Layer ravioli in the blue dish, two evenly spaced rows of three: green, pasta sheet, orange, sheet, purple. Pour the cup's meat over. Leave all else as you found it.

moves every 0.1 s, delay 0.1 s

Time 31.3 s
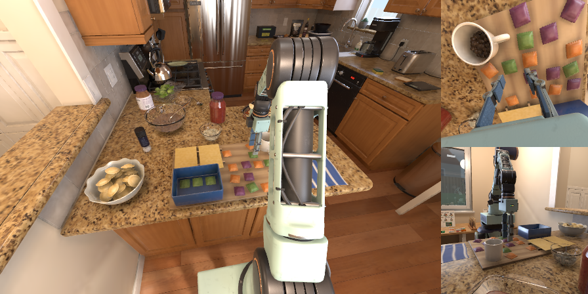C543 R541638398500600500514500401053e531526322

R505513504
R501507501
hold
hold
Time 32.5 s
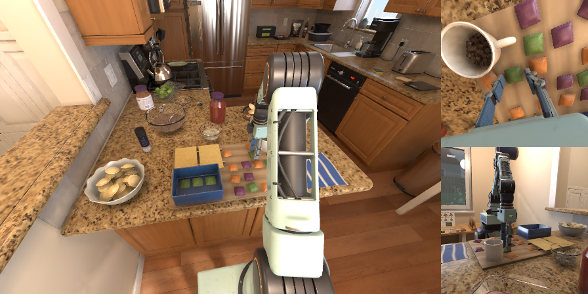C543 R542649400501600500514500401053e531531328

R499507500
R500505500
hold
R500501500
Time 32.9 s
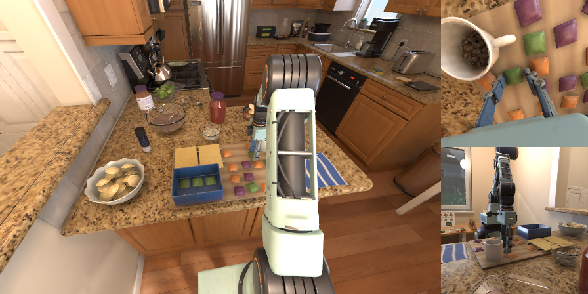C543 R542651400500600500514500401053e531533329

hold
R500501500499500500487
hold
hold
hold
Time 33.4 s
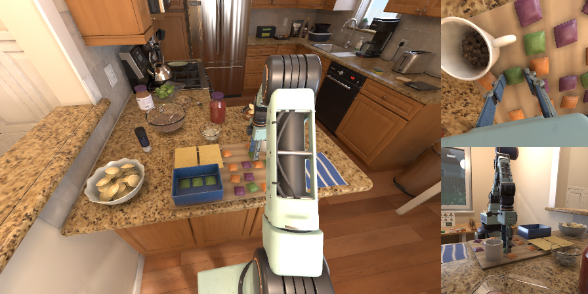C543 R542651400501600500514500401046e531533329

hold
hold
hold
hold
R500490499
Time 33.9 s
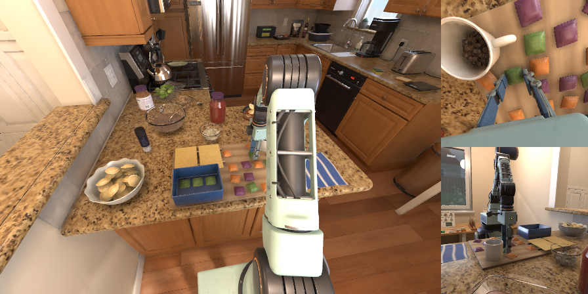C543 R542651400500600500514500401042e531533329

R497478497
R485469491499500500500
R472470482498500500500
R462475476497500499500e486481479
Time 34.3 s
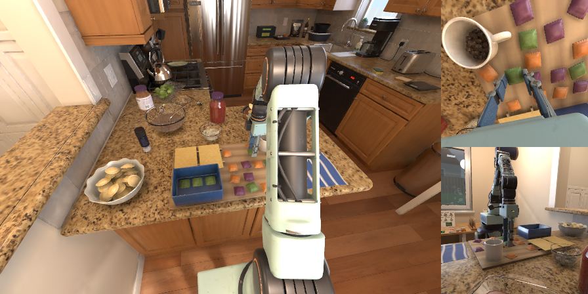C543 R538642397500600499514499401042e529528325

R458481473496500499500
R456484472495499500500
R455484471495499500500
R456485471495500499500
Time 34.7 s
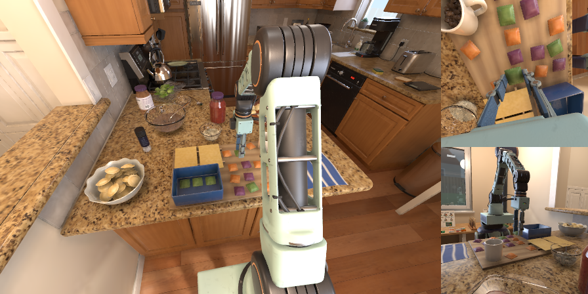C543 R520633386501600494514494401042e523521316

R455486471496500499500
R456489471496500500500
R455491471495499500500
R455493471495499500500
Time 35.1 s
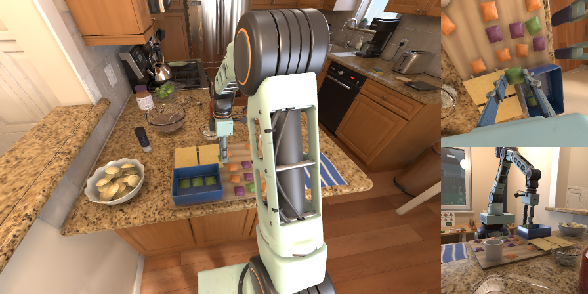C543 R500628373503599488514488402042e516516308

R454495470495500500500
R454496470496500500500
R454496471496500500500
R456496472496500500500
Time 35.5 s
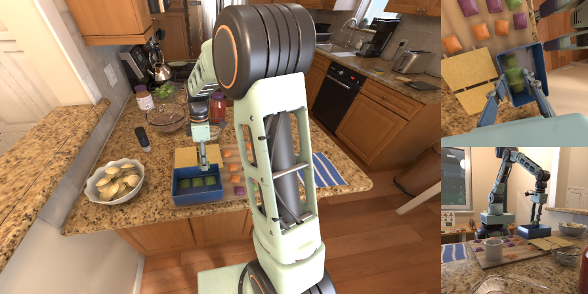C543 R480625360503598482515482403042e510515303

R460497473496499500500
R466502476496499500500
R475508482497500500500
R487511488
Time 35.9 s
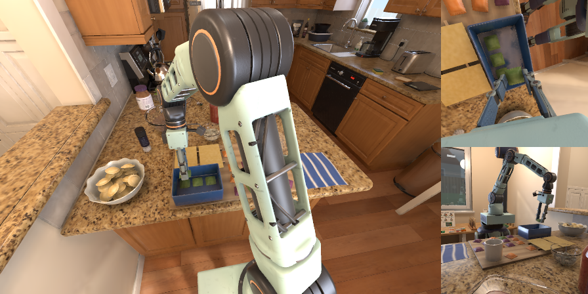C543 R464625349504597477515477404042e504515302

R495511493499500500500
R499507497
hold
hold
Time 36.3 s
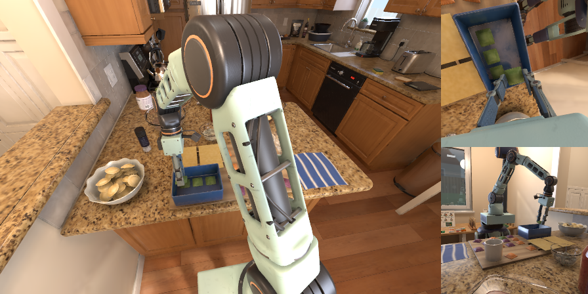C543 R462629346505597476515475404042e502517302

hold
R501510498
R501521496
R501525495
R501524495
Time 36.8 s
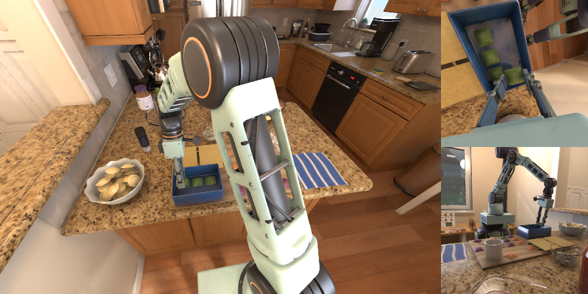C543 R462634346504597476515475404042e501518304

R501522495
R501520495
R500515496
R500512497
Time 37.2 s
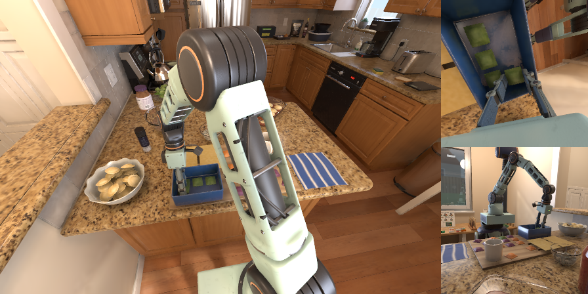C543 R462642344504597476515475404042e499520306

R500509498500501500500
R500507499500501500505
hold
hold
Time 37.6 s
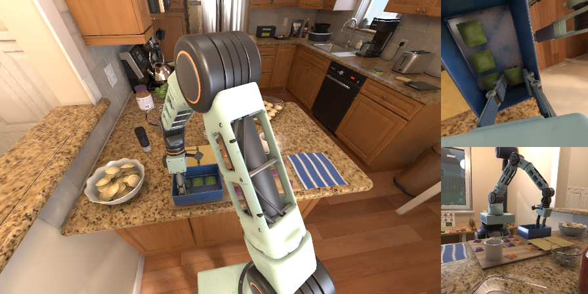C543 R462648342504597476515475404043e497521308

R500500500
hold
hold
R500488503e506496498
R499474506
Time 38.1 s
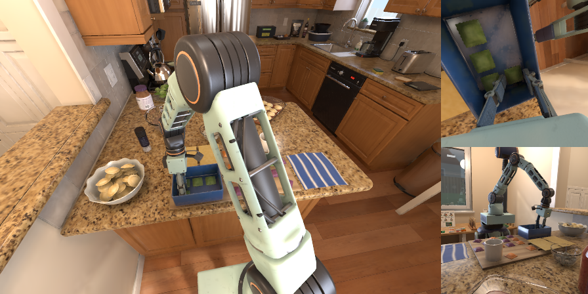C543 R462648342504597475515475404047e497521308

R499460510
R502454513
R516460518501500500500
R532473521503501500500
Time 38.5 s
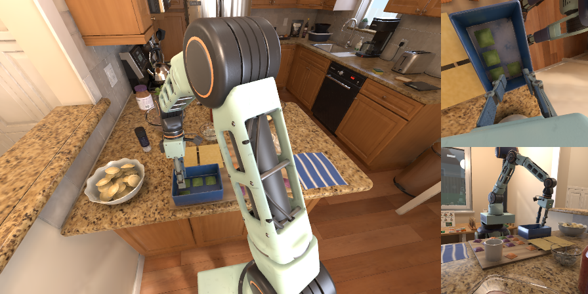C543 R463630347504597476515476404047e502517304

R544487522503501501500
R550496521503501501500
R553501521504501500500
R553501521504502500500
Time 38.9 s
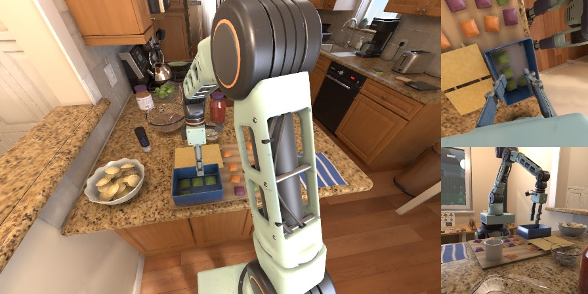C543 R482625356502598481513481403047e510513301

R553501521504502500500
R552501522504501500509
R552501521504501499500
R553501522504502499500
